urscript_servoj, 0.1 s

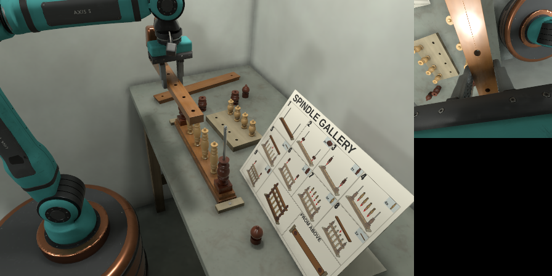R joints 3 -17 104 0 93 -104, 474 -22 268, 0 0 -100, -98 -19 0, 36. Camera 413 -864 718, 15 78 -61, 98 -19 0
servoj([0.0536, -0.3006, 1.8229, 0.0006, 1.6206, -1.8196])
rq_move(172)

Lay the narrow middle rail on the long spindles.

servoj([0.0787, -0.2428, 1.7201, -0.0072, 1.6661, -1.8452])
rq_move(255)
